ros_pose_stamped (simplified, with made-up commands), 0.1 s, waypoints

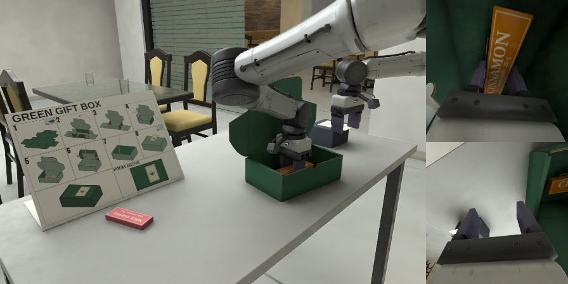R 494 -137 136, 1 0 -100, -8 100 0, 70. L 491 77 38, 0 0 -100, 100 9 0, 40. Base. Camera -226 707 458, 84 -43 -33, -46 -89 -3
right_pose: {position: {x: 0.4939, y: -0.1367, z: 0.1361}, orientation: {x: -0.041, y: 0.999, z: -0.001, w: 0.003}}
right_gripper: {position: 0.0698}
left_pose: {position: {x: 0.4910, y: 0.0773, z: 0.0384}, orientation: {x: 0.676, y: 0.737, z: -0.001, w: 0.001}}
left_gripper: {position: 0.0405}
base: {forward: 0.0000, left: 0.0000, turn_left: 0.000}

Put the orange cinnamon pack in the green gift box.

right_pose: {position: {x: 0.4940, y: -0.1375, z: 0.1366}, orientation: {x: -0.042, y: 0.999, z: -0.002, w: 0.003}}
left_pose: {position: {x: 0.4907, y: 0.0772, z: 0.0381}, orientation: {x: 0.678, y: 0.735, z: 0.000, w: -0.001}}
left_gripper: {position: 0.0777}
base: {forward: 0.0001, left: -0.0004, turn_left: 0.000}
